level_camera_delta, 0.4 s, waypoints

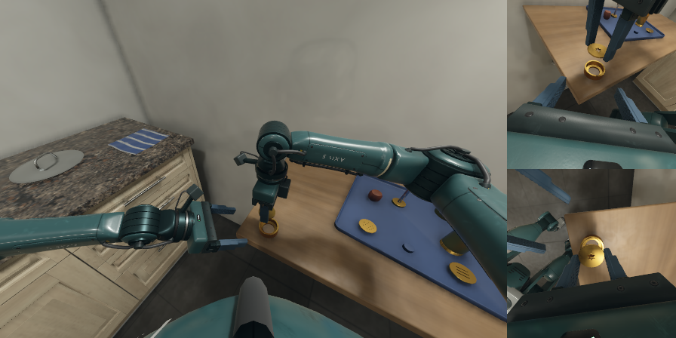R 37 369 282, -1 100 -1, 36 1 93, 45. L -46 394 252, 81 50 31, 36 0 -93, 90. Base. Camera 454, 0 63 78, 100 0 0

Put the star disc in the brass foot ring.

R505519498500500500497 L500500500 B500500500
